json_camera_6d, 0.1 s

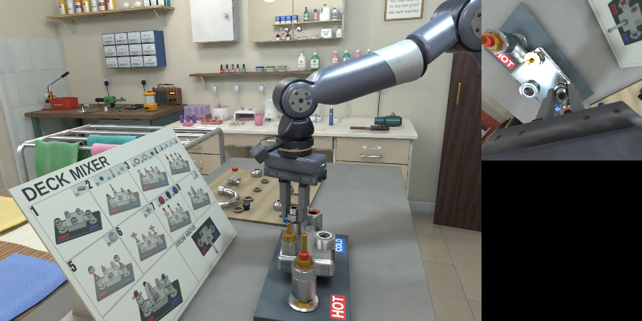R 105 102 708, 4 96 28, -79 -14 59, 26. Base. Camera 416, -4 -96 -28
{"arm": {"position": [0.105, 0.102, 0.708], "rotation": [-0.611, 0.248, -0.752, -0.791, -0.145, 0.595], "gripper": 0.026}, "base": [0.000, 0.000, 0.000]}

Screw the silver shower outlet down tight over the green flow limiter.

{"arm": {"position": [0.105, 0.102, 0.708], "rotation": [-0.907, 0.153, -0.391, -0.419, -0.242, 0.875], "gripper": 0.000}, "base": [0.000, 0.000, 0.000]}
